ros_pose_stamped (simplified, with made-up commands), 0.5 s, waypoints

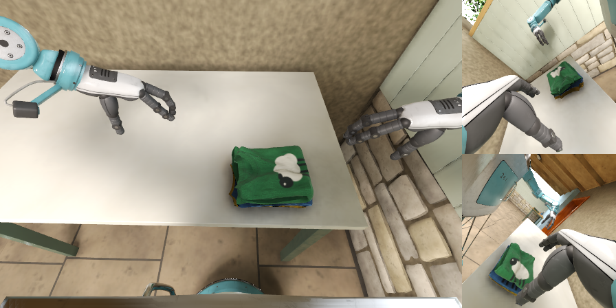R 393 -289 1029, 4 37 -93, 10 92 37, 96, tips 15 -12 123, 21 106 124, 4 107 125. L 459 185 1034, 4 -15 -99, -26 95 -16, 96, tips 15 12 123, 21 -101 126, 4 -106 125. Base. Head 0 54. Camera 137 0 1363, 58 0 -81, 0 -100 0
right_pose: {position: {x: 0.3931, y: -0.2888, z: 1.0287}, orientation: {x: 0.051, y: 0.981, z: 0.188, w: 0.011}}
right_gripper: {position: 0.0960}
right_thumb: {thumb_x: 0.0147, thumb_y: -0.0124, thumb_z: 0.1228}
right_index: {index_x: 0.0213, index_y: 0.1060, index_z: 0.1238}
right_middle: {middle_x: 0.0037, middle_y: 0.1066, middle_z: 0.1254}
left_pose: {position: {x: 0.4588, y: 0.1855, z: 1.0337}, orientation: {x: -0.133, y: 0.988, z: -0.080, w: 0.011}}
left_gripper: {position: 0.0960}
left_thumb: {thumb_x: 0.0150, thumb_y: 0.0122, thumb_z: 0.1229}
left_index: {index_x: 0.0208, index_y: -0.1011, index_z: 0.1257}
left_middle: {middle_x: 0.0039, middle_y: -0.1061, middle_z: 0.1254}
base: {forward: 0.0000, left: 0.0000, turn_left: 0.000}
head: {pan: 0.001, tilt: 0.950}

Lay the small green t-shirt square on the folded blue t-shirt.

right_pose: {position: {x: 0.3798, y: -0.2833, z: 1.0556}, orientation: {x: 0.059, y: 0.980, z: 0.188, w: 0.009}}
right_thumb: {thumb_x: 0.0147, thumb_y: -0.0126, thumb_z: 0.1227}
right_index: {index_x: 0.0212, index_y: 0.1059, index_z: 0.1239}
right_middle: {middle_x: 0.0037, middle_y: 0.1068, middle_z: 0.1253}
left_pose: {position: {x: 0.4422, y: 0.2000, z: 1.0577}, orientation: {x: -0.141, y: 0.986, z: -0.084, w: 0.011}}
left_thumb: {thumb_x: 0.0150, thumb_y: 0.0125, thumb_z: 0.1229}
left_index: {index_x: 0.0210, index_y: -0.1055, index_z: 0.1238}
left_middle: {middle_x: 0.0039, middle_y: -0.1060, middle_z: 0.1255}
base: {forward: 0.0000, left: 0.0002, turn_left: 0.000}
